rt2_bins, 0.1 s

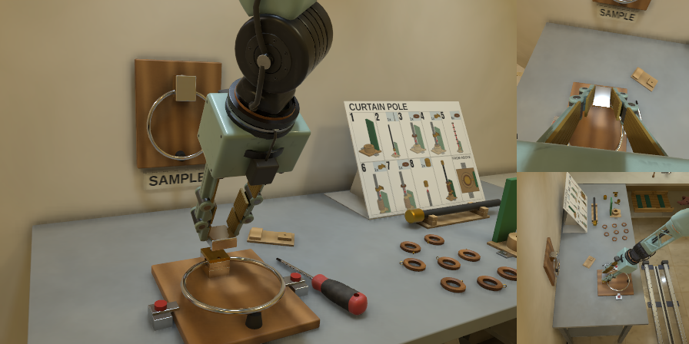R 646 -624 103, 54 -1 -84, 0 -100 1, 42. Camera 44 -387 383, 86 -43 -28, -43 -90 6

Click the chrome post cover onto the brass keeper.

0 128 129 125 128 128 128 210
